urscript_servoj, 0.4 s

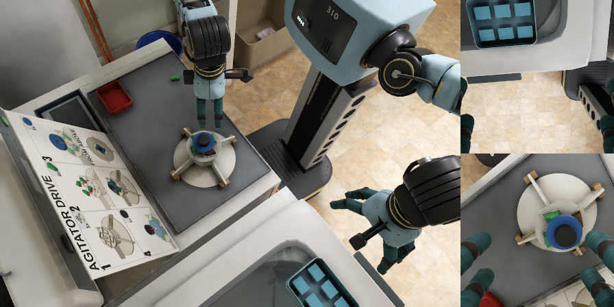R joints 95 8 -79 83 94 -103 15, 441 37 225, -1 -1 -100, 48 88 -1, 77, tips 19 -46 131, 19 48 131, -19 48 131, -19 -48 131. L joints 24 114 -8 107 -63 99 -78, 349 451 300, 0 0 -100, 0 -100 0, 112, tips 19 66 131, 19 -66 131, -19 -66 131, -19 66 131. Torso joints 756. Base. Camera 648 421 882, -25 -35 -90, -86 51 4
servoj([1.6662, 0.1368, -1.3806, 1.4558, 1.6462, -1.7909, 0.2685]) # right
rq_move(79) # right
set_thumb([0.019, -0.046, 0.131]) # right
set_index([0.019, 0.048, 0.131]) # right
set_middle([-0.019, 0.048, 0.131]) # right
set_ring([-0.019, -0.048, 0.131]) # right
servoj([0.4256, 1.9965, -0.1472, 1.8708, -1.1044, 1.7342, -1.3549]) # left
rq_move(0) # left
set_thumb([0.019, 0.066, 0.131]) # left
set_index([0.019, -0.066, 0.131]) # left
set_middle([-0.019, -0.066, 0.131]) # left
set_ring([-0.019, 0.066, 0.131]) # left
set_torso([0.756])
set_base([0.000, 0.000, 0.0000])

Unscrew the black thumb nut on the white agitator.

servoj([1.6509, -0.0097, -1.4561, 1.1880, 1.6039, -1.7001, 0.7488]) # right
rq_move(158) # right
set_thumb([0.019, -0.027, 0.131]) # right
set_index([0.019, 0.030, 0.131]) # right
set_middle([-0.019, 0.030, 0.131]) # right
set_ring([-0.019, -0.030, 0.131]) # right
servoj([0.4240, 1.9968, -0.1441, 1.8695, -1.1030, 1.7357, -1.3549]) # left
set_torso([0.755])
set_base([0.000, 0.000, -0.0001])
